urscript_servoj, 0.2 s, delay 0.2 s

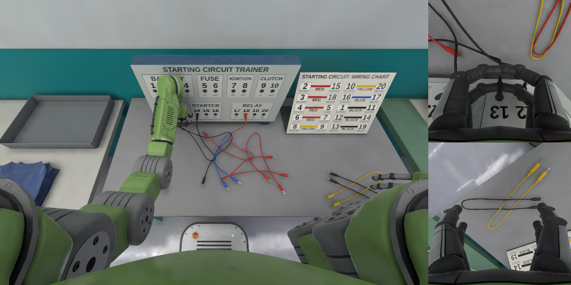R joints 71 7 48 63 68 -154 -65, 253 -646 979, 6 -3 -100, 49 87 0, 126, tips 18 -74 147, 18 74 147, -18 74 147, -18 -74 147. L joints -4 23 18 66 134 127 49, 609 157 901, 10 0 -100, 0 100 0, 0, tips 19 7 130, 18 -3 128, -18 -10 132, -18 11 132. Torso joints 767. Base. Head 0 60. Camera 99 -2 1597, 50 0 -87, 0 -100 0
servoj([1.2308, 0.1245, 0.8365, 1.0993, 1.1914, -2.6858, -1.1312]) # right
rq_move(0) # right
set_thumb([0.018, -0.074, 0.147]) # right
set_index([0.018, 0.074, 0.147]) # right
set_middle([-0.018, 0.074, 0.147]) # right
set_ring([-0.018, -0.074, 0.147]) # right
servoj([-0.0785, 0.4012, 0.3145, 1.1580, 2.3403, 2.2238, 0.8552]) # left
rq_move(255) # left
set_thumb([0.019, 0.007, 0.130]) # left
set_index([0.018, -0.003, 0.128]) # left
set_middle([-0.018, -0.010, 0.132]) # left
set_ring([-0.018, 0.011, 0.132]) # left
set_torso([0.767])
set_base([0.000, 0.000, 0.0000])
set_head([0.0009, 1.0472])

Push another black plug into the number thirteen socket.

servoj([1.2248, 0.1297, 0.8303, 1.0980, 1.1848, -2.6817, -1.1302]) # right
servoj([-0.0763, 0.4772, 0.2745, 1.0919, 2.3729, 2.1714, 0.8872]) # left
set_thumb([0.019, -0.010, 0.117]) # left
set_index([0.018, 0.020, 0.110]) # left
set_middle([-0.018, 0.020, 0.108]) # left
set_ring([-0.018, -0.020, 0.108]) # left
set_base([0.000, 0.000, 0.0002])
